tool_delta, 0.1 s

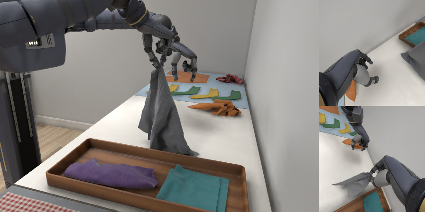R 4 118 694, 12 99 8, 84 -14 52, 0, tips 14 39 123, 16 54 124, 7 45 63, -10 43 56, -22 42 51. L 100 197 862, -2 98 -18, -93 5 36, 29, tips 15 -16 124, 15 -77 125, 6 -43 74, -10 -40 66, -21 -39 59. Base. Camera 401, 1 34 94, 100 -4 0

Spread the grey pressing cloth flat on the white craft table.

R500500500t502513495i502488495m500499501r499500500l500500500 L500500500500500500501t500500500i500500500m500500500r500500500l500500501 B500500500
